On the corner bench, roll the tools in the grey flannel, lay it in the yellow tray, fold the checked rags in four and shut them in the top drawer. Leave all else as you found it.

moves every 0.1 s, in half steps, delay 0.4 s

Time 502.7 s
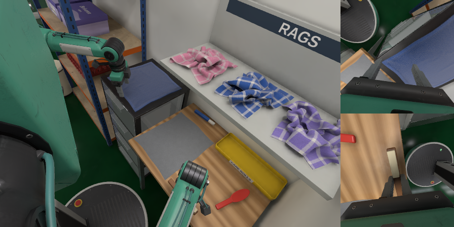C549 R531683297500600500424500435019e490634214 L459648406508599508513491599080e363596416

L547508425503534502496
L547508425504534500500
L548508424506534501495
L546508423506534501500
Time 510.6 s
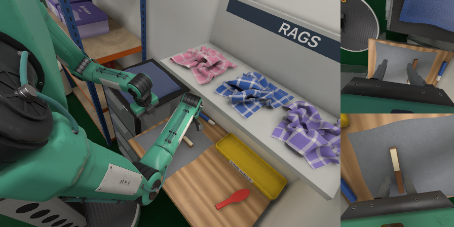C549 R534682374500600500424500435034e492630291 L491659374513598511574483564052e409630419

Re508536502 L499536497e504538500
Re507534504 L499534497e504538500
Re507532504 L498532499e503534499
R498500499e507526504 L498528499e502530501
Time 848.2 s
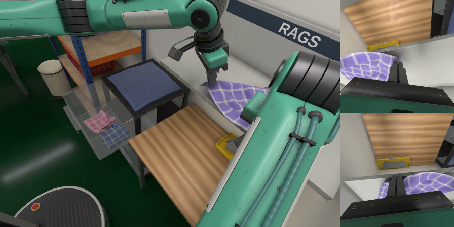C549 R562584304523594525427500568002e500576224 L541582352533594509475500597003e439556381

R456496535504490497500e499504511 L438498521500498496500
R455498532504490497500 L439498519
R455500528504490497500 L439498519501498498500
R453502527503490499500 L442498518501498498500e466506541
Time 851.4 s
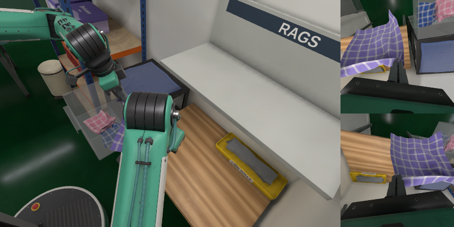C549 R507609313517594530413500549002e489601215 L472609355532594511468500595003e400582420

hold
hold
hold
hold
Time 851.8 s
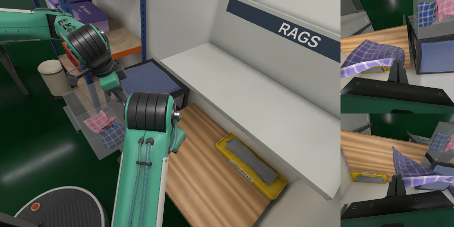C549 R508609313517594530413500549002e489601214 L473609355532594511468500595003e400582419

hold
hold
hold
hold
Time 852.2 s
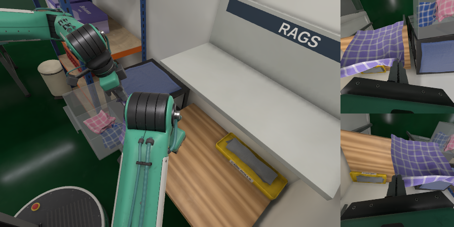C549 R508609313517594530413500549002e489601214 L473609355532594511468500595003e400582419

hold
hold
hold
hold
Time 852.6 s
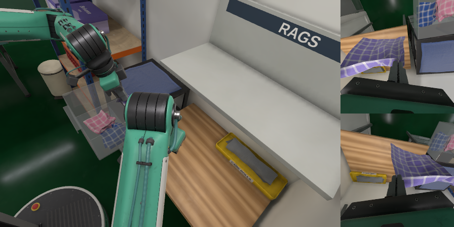C549 R508609313517594530413500549002e489601214 L473609355532594511468500595003e400582419

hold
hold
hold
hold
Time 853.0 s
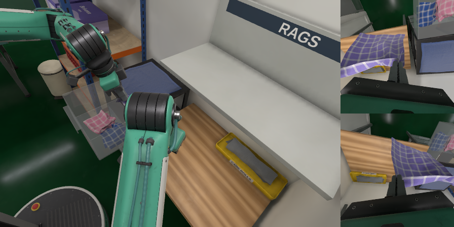C549 R508609313517594530413500549002e489601214 L473609355532594511468500595003e400582419

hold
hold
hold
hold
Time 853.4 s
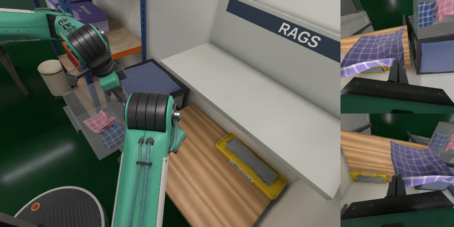C549 R508609313517594530413500549002e489601214 L473609355532594511468500595003e400582419

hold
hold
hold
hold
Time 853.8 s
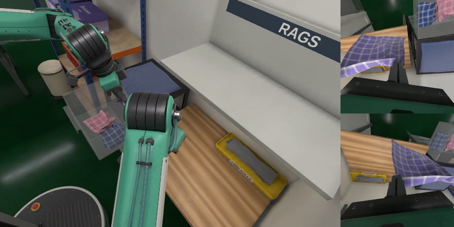C549 R508609313517594530413500549002e489601214 L473609355532594511468500595003e400582419

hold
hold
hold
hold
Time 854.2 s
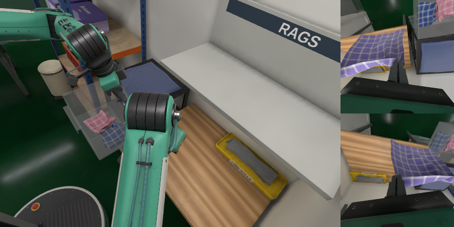C549 R508609313517594530413500549002e489601214 L473609355532594511468500595003e400582419

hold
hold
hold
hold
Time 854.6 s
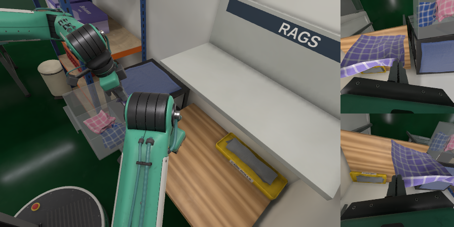C549 R508609313517594530413500549002e489601214 L473609355532594511468500595003e400582419

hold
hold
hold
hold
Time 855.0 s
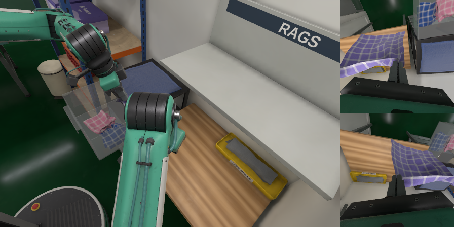C549 R508609313517594530413500549002e489601214 L473609355532594511468500595003e400582419

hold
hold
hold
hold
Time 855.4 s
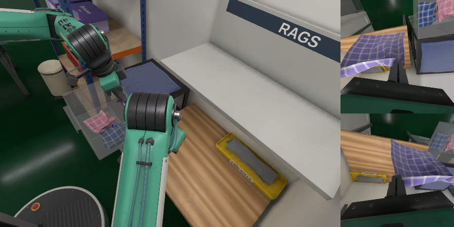C549 R508609313517594530413500549002e489601214 L473609355532594511468500595003e400582419

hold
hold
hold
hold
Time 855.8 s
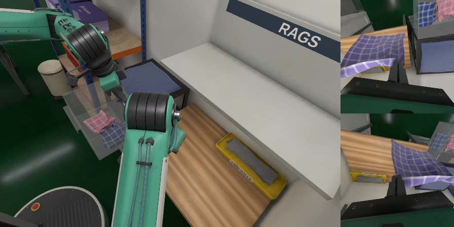C549 R508609313517594530413500549002e489601214 L473609355532594511468500595003e400582419

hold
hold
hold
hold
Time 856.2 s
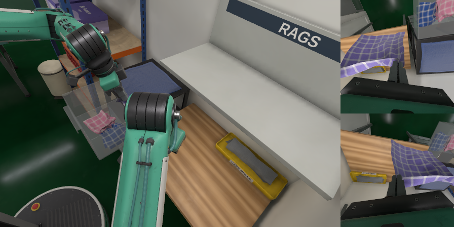C549 R508609313517594530413500549002e489601214 L473609355532594511468500595003e400582419

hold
R504510502 L504508502
R511522506 L510522508
R517534511503500499500 L517534511501500498500
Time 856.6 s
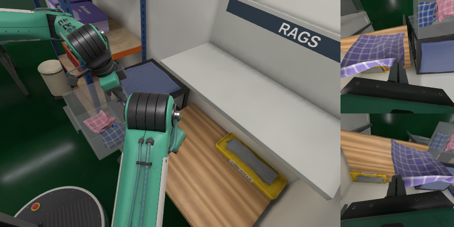C549 R508609313517594530413500549002e489601214 L473609355532594511468500595003e400582419

R521538516 L521538516502500496500
R524540518504500497500 L523540520
R526538519 L523540520500500496500
R528536520504500497500 L527536522501500494500
R530532523505500496500 L530532525
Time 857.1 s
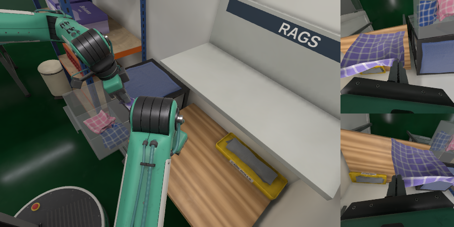C549 R510614314517594530413500549002e488603214 L475613356533594511468500595003e399584419

R530532525505500496500 L531532526503500495500
R531530526506500497500 L531532526501500494500
R531530526 L530532523501500494500
R532530524504500497500 L530530525503500495500e501504498
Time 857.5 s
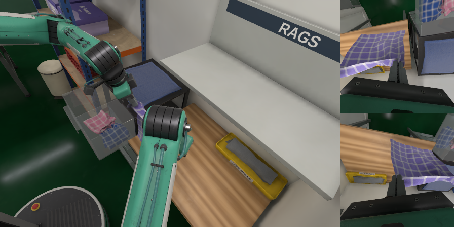C549 R516622318518593532413500549002e487605216 L481622361535593512468500595003e397588419

R530532523505500496500 L530530525503500495500
R530532523506500497500 L531530526501500494500
R530530525506500497500 L530532523501500494500
R530530525505500496500 L530532525503500495500
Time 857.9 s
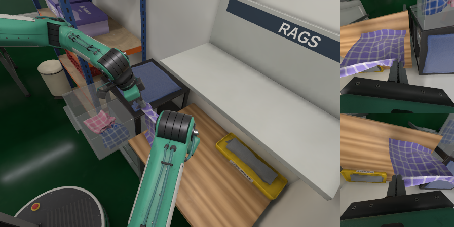C549 R523629324519591535413500549002e486607219 L488629366538592513468500595003e396590419

R530532525505500496500 L530532525503500495500
R530534523 L530534525501500494500
R530534525504500497500 L529534523
R528532524505500496500 L528534524502500496500
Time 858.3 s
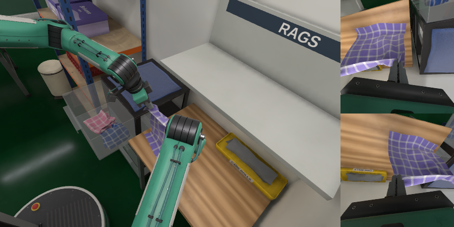C549 R530636329521590539413500549002e485609223 L495636372542590514468500595003e396592418

R528532524506500497500 L528532524503500495500
R529534523 L526534523501500494500
R528534524504500497500 L526534523501500494500
R525534525504500497500 L528534524e514506487
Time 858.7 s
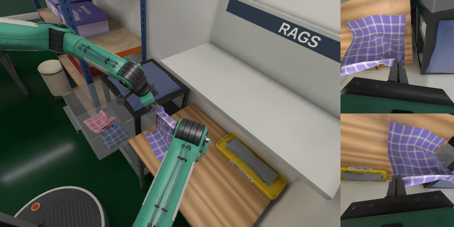C549 R536643334522589540413500549002e484610229 L500642377544589515468500595003e396594416

R526534523505500496500 L528534524503500495500
R527532522 L526532523
R520526518504500497500 L520526518502500496500
R514516512 L514516512
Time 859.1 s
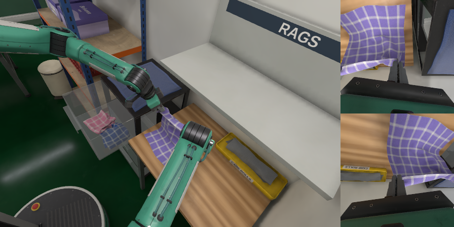C549 R543651340524587543412500548002e483611235 L507651383547587516468500595003e397597414

R506506506 L506508506
L500500500501500498500
hold
R497498496
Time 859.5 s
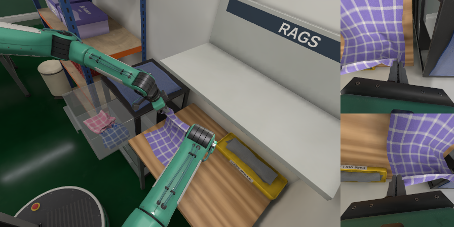C549 R548659345525585546412500548002e482611242 L513658388549585517468500595003e399599412

hold
hold
L498498499
hold
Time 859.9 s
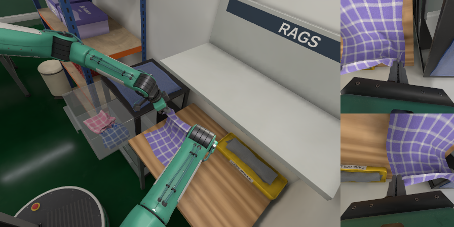C549 R549660346526585546412500548002e482611243 L514659389550585517468500595003e400599411

R496506498 L495504497499500502500
R491518495497500501500 L490516492498498504500
R483530489496502503500 L483526486497496505500
R477534480494502503500 L475528479498494508500
R467532473493502505500 L466524475498494508500
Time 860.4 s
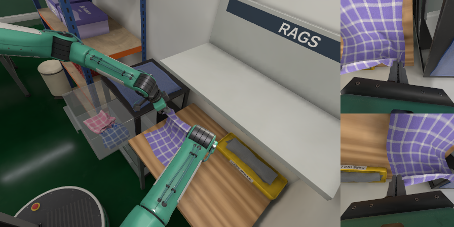C549 R549660346526585546412500548002e482611243 L514659389550585517468500595003e400599411

R461524467493504505500e494514474 L462520470498494508500
R458522464494506503500e494514469 L462520470496496507500
R459524466494504503500 L464522469496496507500
R460526469495504504500 L465528472497496505500
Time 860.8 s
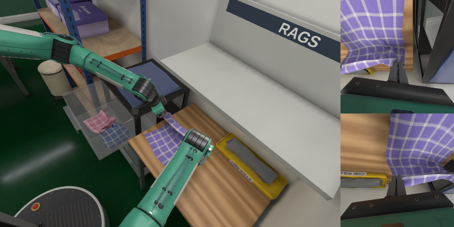C549 R546667343524587543413500549002e481613242 L510665386546587517465500594003e399601410

R460530469494504506500 L465532472499496506500e497514494
R463532468494504503500 L468532476499496506500e499512493
R464534469494502503500 L472532476497496505500
R465534472493502505500 L472536476496496507500
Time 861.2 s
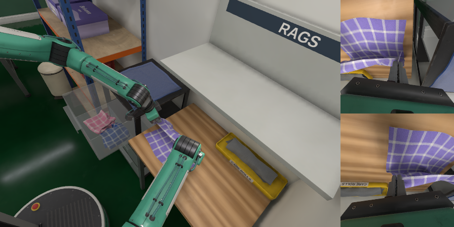C549 R538672337523589538415500552002e479617235 L503670380541590516462500592003e397604409

R465538472492504507500 L473540478496496507500
R468540476493506505500 L477542480496496507500
R469544474493506505500 L478544481496496507500
R473536478494504503500 L482536483
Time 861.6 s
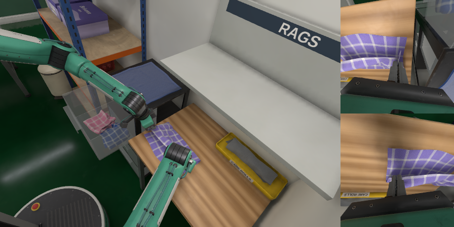C549 R530679330522592533416500554002e476621229 L497677374537592516459500591003e396608408

R481526485 L485526490
R489514492 L490514492
hold
L498500499
